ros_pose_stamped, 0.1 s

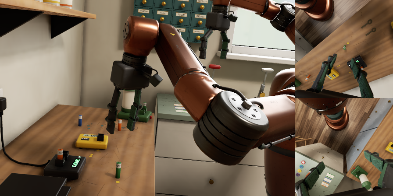R 510 13 342, 0 0 -100, 0 100 0, 138. L 425 555 169, 19 -2 -98, 11 99 0, 56. Camera -209 1097 444, 69 -69 -22, -69 -72 9
right_pose: {position: {x: 0.5096, y: 0.0134, z: 0.3421}, orientation: {x: -0.001, y: -1.000, z: -0.001, w: 0.001}}
right_gripper: {position: 0.1380}
left_pose: {position: {x: 0.4246, y: 0.5546, z: 0.1693}, orientation: {x: 0.057, y: 0.994, z: -0.007, w: 0.097}}
left_gripper: {position: 0.0558}

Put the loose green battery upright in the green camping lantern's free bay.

right_pose: {position: {x: 0.5099, y: 0.0135, z: 0.3424}, orientation: {x: -0.001, y: -1.000, z: -0.001, w: 0.000}}
left_pose: {position: {x: 0.4191, y: 0.5510, z: 0.1209}, orientation: {x: 0.078, y: 0.988, z: -0.014, w: 0.134}}
left_gripper: {position: 0.0360}
